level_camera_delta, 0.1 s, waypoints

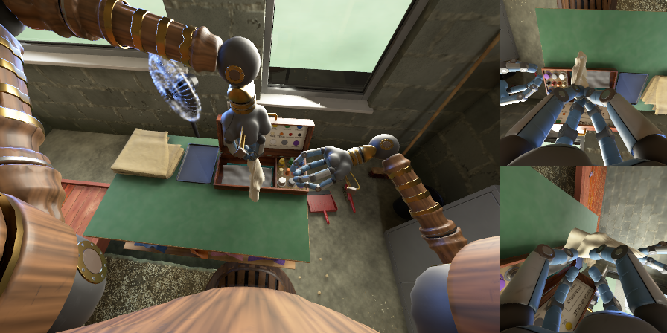R 173 614 347, -89 44 -13, -41 -63 66, 37, tips 0 -28 179, 28 0 179, 0 29 179, -28 0 179. L -5 485 358, 6 100 0, -75 5 -66, 0, tips 0 11 181, 13 3 182, -1 -7 182, -14 -2 182. Camera 1708, 0 85 53, 100 0 0

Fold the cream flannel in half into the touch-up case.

R500499500500501499499t500501500i500500500m500500500r500500500 L500500501t500471481i459497469m500542470r542502470
